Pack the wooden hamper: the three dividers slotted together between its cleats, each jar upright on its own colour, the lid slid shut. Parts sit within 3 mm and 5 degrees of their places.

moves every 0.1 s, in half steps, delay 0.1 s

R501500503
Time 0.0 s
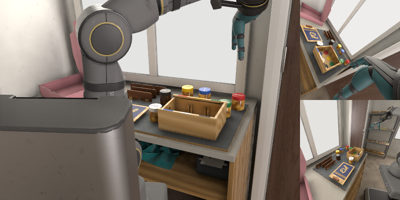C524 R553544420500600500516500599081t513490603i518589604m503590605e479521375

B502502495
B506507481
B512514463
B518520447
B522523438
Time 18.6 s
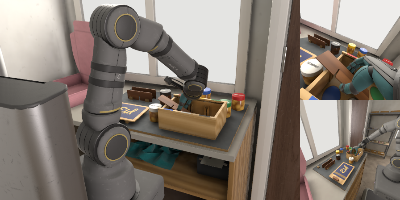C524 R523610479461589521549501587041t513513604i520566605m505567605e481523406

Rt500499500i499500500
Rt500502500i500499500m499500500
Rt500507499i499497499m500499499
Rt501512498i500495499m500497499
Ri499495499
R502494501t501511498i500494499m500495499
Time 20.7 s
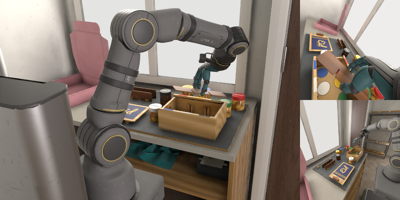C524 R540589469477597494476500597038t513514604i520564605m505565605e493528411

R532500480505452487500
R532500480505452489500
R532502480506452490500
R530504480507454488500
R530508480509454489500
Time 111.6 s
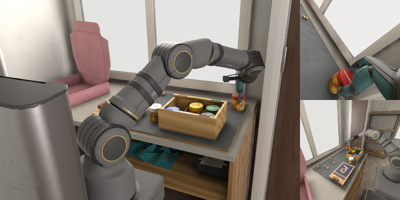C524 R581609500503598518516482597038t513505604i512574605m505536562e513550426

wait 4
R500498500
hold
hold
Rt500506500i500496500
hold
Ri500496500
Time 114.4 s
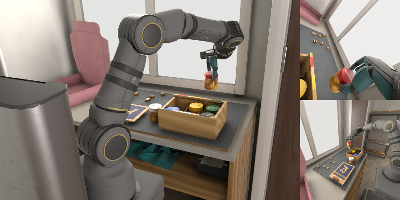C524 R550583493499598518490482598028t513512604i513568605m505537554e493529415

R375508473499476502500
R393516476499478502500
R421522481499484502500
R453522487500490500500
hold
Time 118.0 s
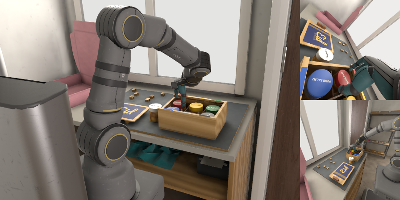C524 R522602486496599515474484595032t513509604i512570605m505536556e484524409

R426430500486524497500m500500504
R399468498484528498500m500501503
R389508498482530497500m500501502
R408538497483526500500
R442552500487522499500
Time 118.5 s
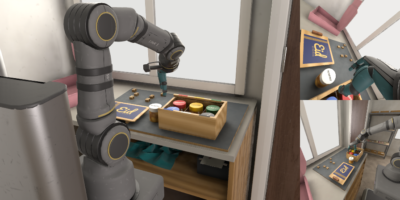C524 R506594486500600505491495599032t513509604i512570605m505536562e470521398

R472544499491514501500
R491528501
hold
hold
hold
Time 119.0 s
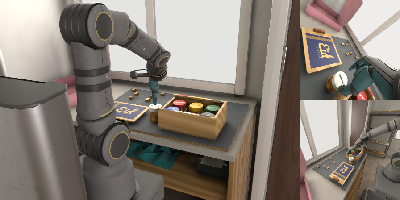C524 R500601485500600500499500600032t513509604i512570605m505537562e468521397

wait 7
R504500502
hold
hold
hold
R502516501t500497500i500502500
R502532501t500496500i500504500
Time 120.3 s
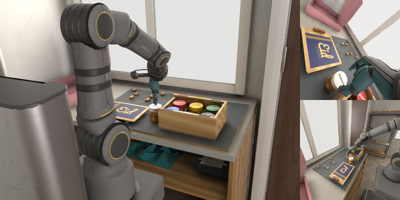C524 R500601485500600500499500600032t513509604i512570605m505537562e469521398

R502542501
R500542500
R501530498
hold
hold
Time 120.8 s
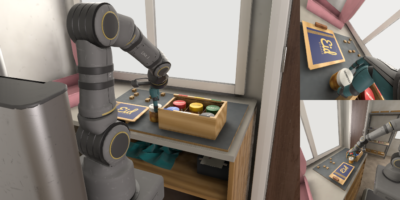C524 R500608485500600500499500600038t513505604i512574605m505537562e471521401

R502500501500502500500
hold
hold
hold
Rt500506500i500495500
hold
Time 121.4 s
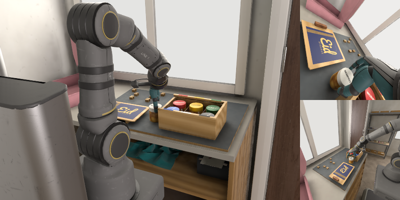C524 R500609485500600500500500600037t513506604i512573605m505537562e471521401

Ri500495500
Rt500504500i500495500
Rt500504500i500495500
Rt500499500i500495500
Rt501502500i501497500
Rt501507499i501493499m500500498
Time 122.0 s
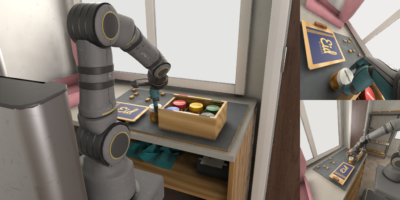C524 R500609485500600500500500600029t512510604i512567605m505537562e471521401

R500492500500498500500t501509499m500500497
R500476500500496500500t500510499i500492499
R502448501500490500500m500500497
R503420499500482500500m500500497
R505400498500476500500i501491499
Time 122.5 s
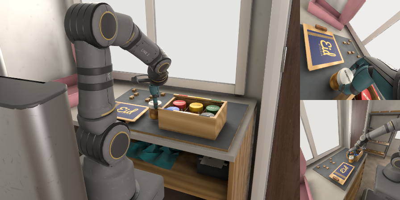C524 R500604486500600500496500600028t513511604i512566605m505537559e470521400

R509390495500472500500m500500497
R515402491500474500500
R521426485500478500500
R533456477500482500500m500500498
R550478466500482500500
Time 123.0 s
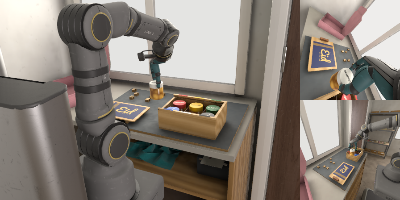C524 R504583483500600500477500597028t513511604i512566605m505537555e468521396

R571494453500478500500
R587500440499474502500m500501499
R597508431499470502500
R596510433500470500500
R583516443500474500500
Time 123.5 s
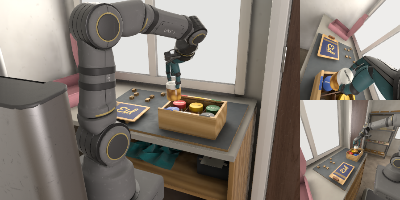C524 R519583473500600500461500592028t513511604i512566605m505538553e473521399

R560520458498482499500
R537518474498488499500
R518512488
hold
hold
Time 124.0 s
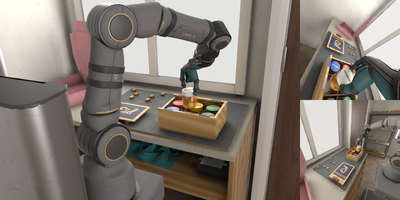C524 R529586465500600500451500587028t513511604i512566605m505538553e480523404

hold
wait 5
R501518503499500502500
R500538504
R500564504
R501578503499500502500
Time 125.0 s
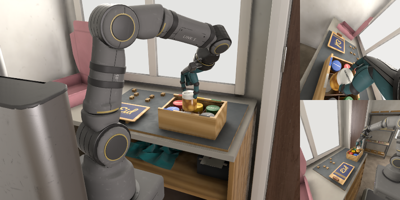C524 R529592466499600500451500587028t513511604i512566605m505538553e481523405

R502580501
R502570501
R500554500
R500538500
R500522500
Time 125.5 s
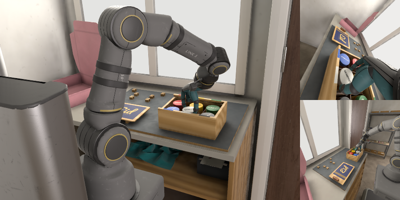C524 R529605466499600499451500587028t513511604i512566605m505538553e485524408

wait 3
Rt500507500i501494500
Rt500502500i500498500
Rt500499500i500501500
Rt500499500i500501500
Rt500498500i500502500
Rt500497500i500502500
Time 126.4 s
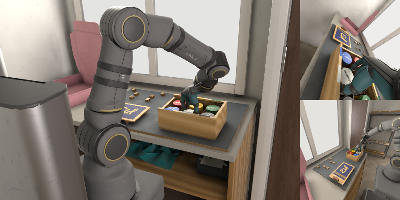C524 R529607466499600499451500587032t512509604i512569605m505538553e486525409

Rt500497500i500503500
Rt500498500m500499502
R502498501m500500505
R502486501m500500505
R502470501m500500505
R499452502500498500500m500500504
R494440504500496500500m500499504
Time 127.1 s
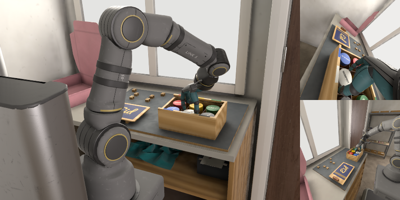C524 R529604466499600499451500587034t512507604i512571605m505537559e485524408

R478448513500494500500
R461464523500492500500
R441482534500488500500
R431492541500486500500
R437498537500488500500
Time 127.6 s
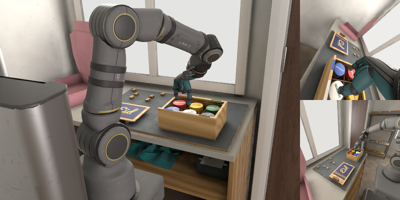C524 R520596471499600499445500584034t512507604i512571605m505536562e480523405

R452500528500492500500
R472500517
hold
hold
hold
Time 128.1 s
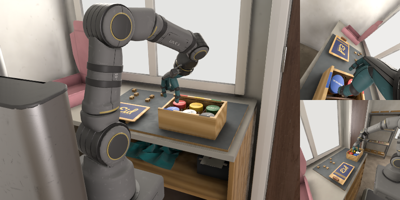C524 R514596475499600499442500582034t512507604i512571605m505536562e478522405

hold
Ri501501500m500500501
Rt500496501i502506501m499501510
Rt500490501i504509501m499509527
Rt500485499i505515499m499533539
Rt501486498i505510499m501550533
Ri504509498m501540518
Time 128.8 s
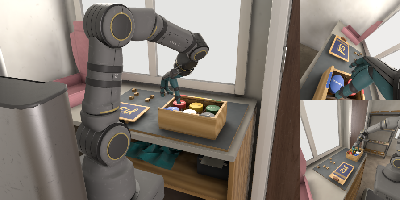C524 R514596475499600499442500582067t512494604i518585605m504562602e478522405

Rm501527504
Rm501512499
hold
R493502506500498500500t499505501i500492501m500493499
R477504514500494500500t499511501i500486501m500488500
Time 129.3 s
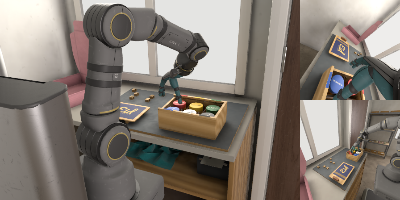C524 R514596475499600499442500582081t513489603i520589604m506589605e478522405

R452508528500490500500t500513501i500486501m500487500
R424512545500484500500t500513500i500488500m500487500
R401516557500480500500t500512500i500488500m500488500
R389518565502478501500t500512500i500489500m500488500
R384518567502476501500t500513500i500488500m500488500
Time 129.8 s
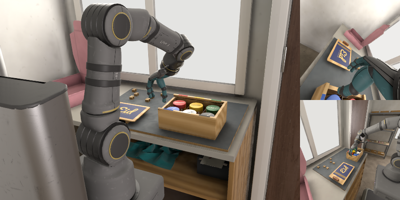C524 R500598482500600499435501576049t513507604i520568605m505569605e477522406

R382518568502476501500t500511500i500495500m500490500
R382518568500476500500t500508500i500494500m500495500
R382520568500476500500t500503500m500497500
R382520568502476501500t500499500i500499500m500499500
R380520568502476501500t500504499i500497499m500496499
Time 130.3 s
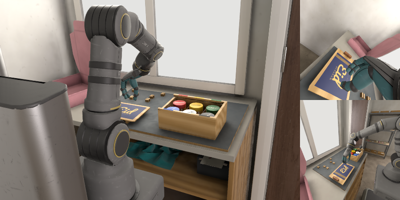C524 R475602497500600499422501563027t513519605i520558606m505559605e477524413

R382518567502476501500t500502500i500499500m500499500
R387518564502478501500t500503500i500498500m500499500
R401516557502480501500t500506499i500497500m500498500
R424512545502486501500t500499500i500501500m500501500
R452508528502490501500t500499500i500501500
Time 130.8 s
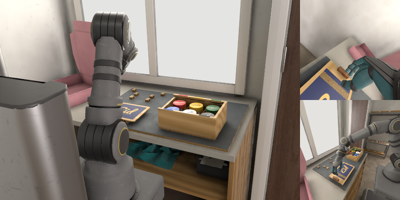C524 R451606510500600499413500549020t513523604i520556605m505556605e476529426

R477502514
hold
hold
hold
hold
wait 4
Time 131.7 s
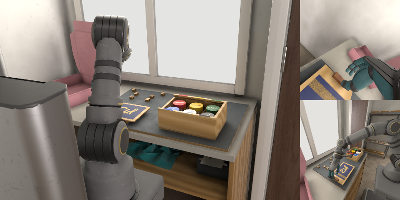C524 R447607513500600500412500547023t513522604i520557605m505558605e475531430

R501516498
R501534498
R501546498
R500546500
R500530500
hold
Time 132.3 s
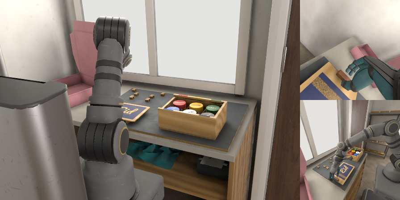C524 R447614513500600500412500547023t513522604i520557605m505558605e476533433

hold
R503500499
hold
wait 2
Rt501506500i498494500m498494500
Rt501511500i498493500m498492501
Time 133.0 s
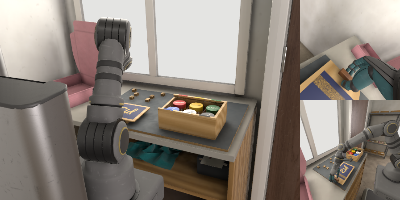C524 R447615513500600500412500547023t513522604i520557605m505558605e476533433

Ri499493500m498492501
Rt500512500i499493500m499492500
Rt500513498i500493499m500490498
Rt500516497m500490498
Rt501521494i500493499m501489497
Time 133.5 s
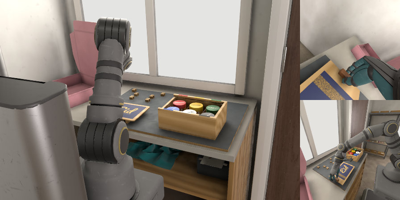C524 R447615513500600500412500547010t513529606i518551606m503551607e476533433

Rt500521493
Rt499516495i499492499
Rt497511496m501488495
hold
hold
